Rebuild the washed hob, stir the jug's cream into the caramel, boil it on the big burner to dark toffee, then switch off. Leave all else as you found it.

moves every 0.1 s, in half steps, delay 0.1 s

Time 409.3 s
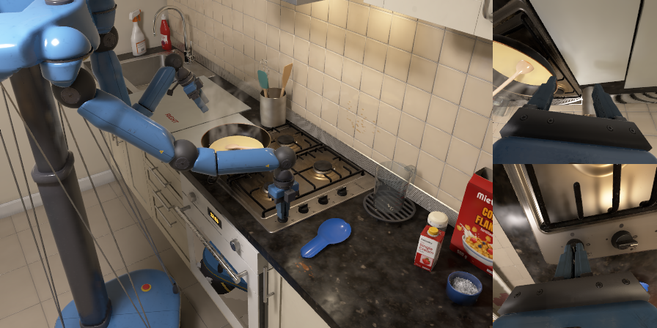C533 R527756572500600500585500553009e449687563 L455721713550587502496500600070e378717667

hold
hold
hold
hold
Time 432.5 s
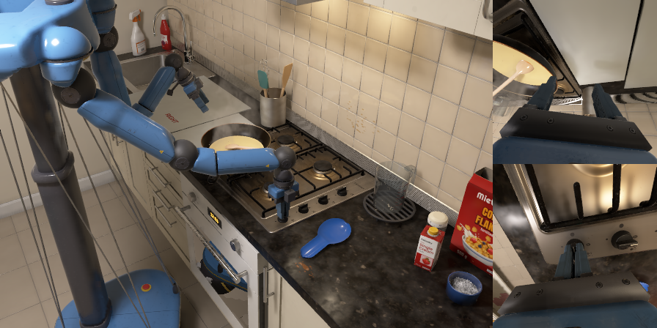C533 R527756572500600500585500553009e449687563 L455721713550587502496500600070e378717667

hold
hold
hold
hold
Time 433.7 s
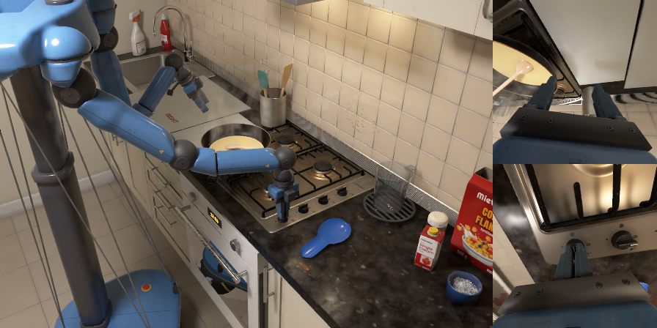C533 R527756572500600500585500553009e449687563 L455721713550587502496500600070e378717667

hold
hold
hold
hold
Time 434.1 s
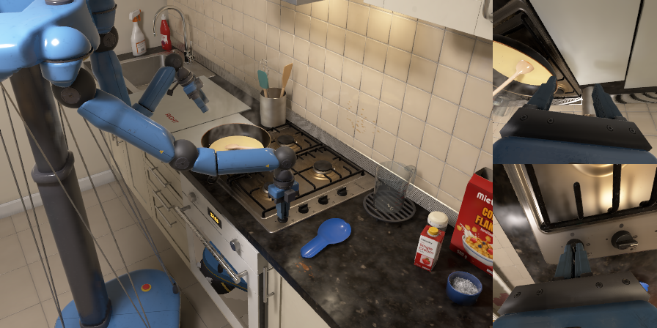C533 R527756572500600500585500553009e449687563 L455721713550587502496500600070e378717667

hold
hold
hold
hold
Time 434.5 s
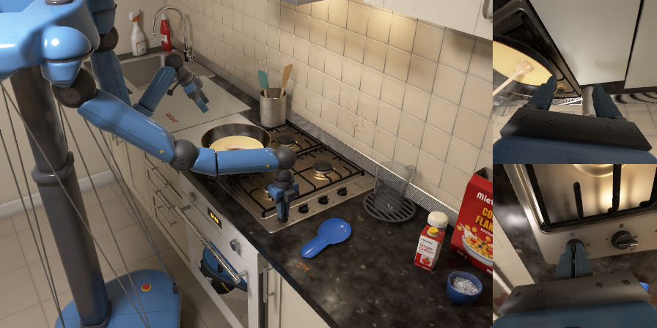C533 R527756572500600500585500553009e449687563 L455721713550587502496500600070e378717667

hold
hold
hold
hold
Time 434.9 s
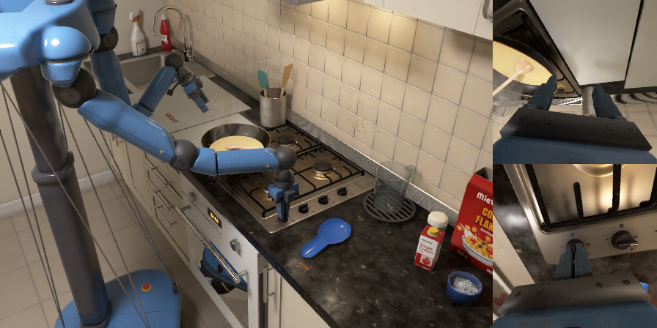C533 R527756572500600500585500553009e449687563 L455721713550587502496500600070e378717667

hold
hold
hold
hold
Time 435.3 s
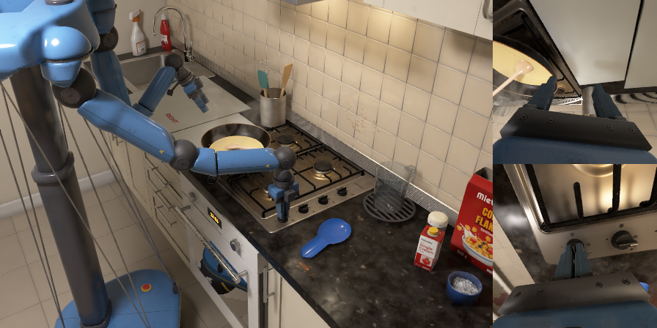C533 R527756572500600500585500553009e449687563 L455721713550587502496500600070e378717667

hold
hold
hold
hold
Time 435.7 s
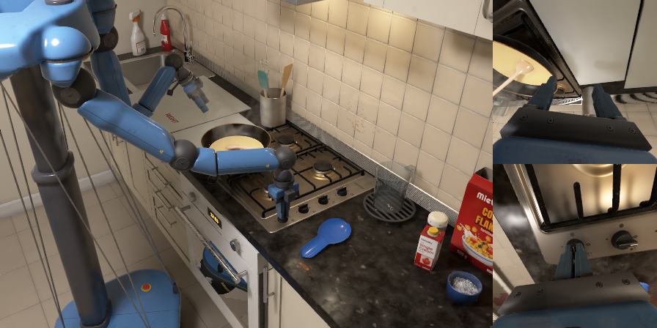C533 R527756572500600500585500553009e449687563 L455721713550587502496500600070e378717667

hold
hold
hold
hold
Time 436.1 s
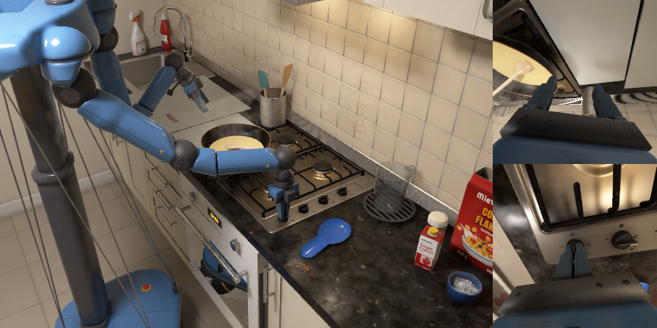C533 R527756572500600500585500553009e449687563 L455721713550587502496500600070e378717667

hold
hold
hold
hold
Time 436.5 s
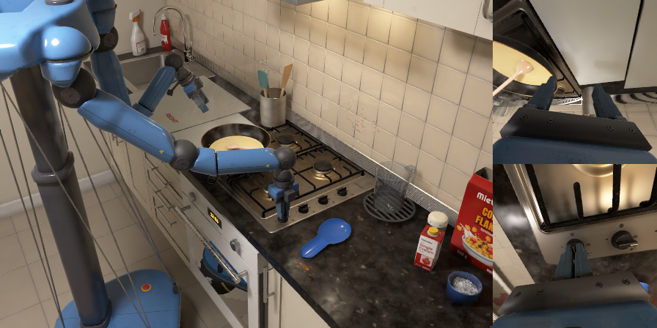C533 R527756572500600500585500553009e449687563 L455721713550587502496500600070e378717667

hold
hold
hold
hold
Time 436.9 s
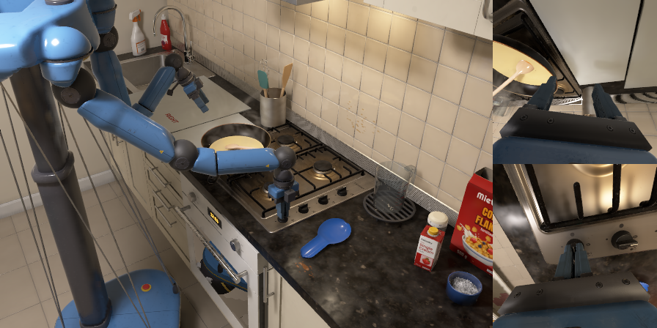C533 R527756572500600500585500553009e449687563 L455721713550587502496500600070e378717667

hold
hold
hold
hold
